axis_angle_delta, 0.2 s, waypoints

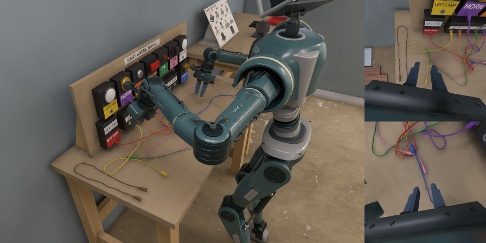R 436 -147 128, 12 33 -93, 95 -31 1, 28. L 444 366 274, 48 -12 -87, -25 -97 0, 28. Base. Camera -104 1017 882, 39 -71 -59, -88 -48 -1

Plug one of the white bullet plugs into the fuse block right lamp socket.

right position: 0.0 0.1 0.0; rotation: -0.99 -0.14 0.02 0.1
left position: 0.0 0.1 0.0; rotation: -0.99 0.03 -0.16 0.1
base: 0.0 -0.1 0.0
